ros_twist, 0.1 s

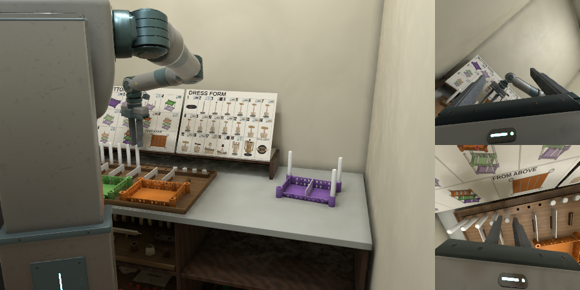R 709 -212 130, 0 0 -100, -77 -64 0, 30. L 524 68 347, 75 -56 37, -57 -25 78, 128. Base. Camera -1023 -166 624, 93 -22 -28, -23 -97 0

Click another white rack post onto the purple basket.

right_twist: {linear: {x: -0.002, y: -0.002, z: -0.101}, angular: {x: 0.00, y: 0.00, z: 0.00}}
right_gripper: {position: 0.030}
left_twist: {linear: {x: 0.000, y: 0.000, z: 0.000}, angular: {x: 0.00, y: 0.00, z: 0.00}}
left_gripper: {position: 0.128}
cmd_vel: {linear: {x: 0.000, y: 0.000}, angular: {z: 0.00}}
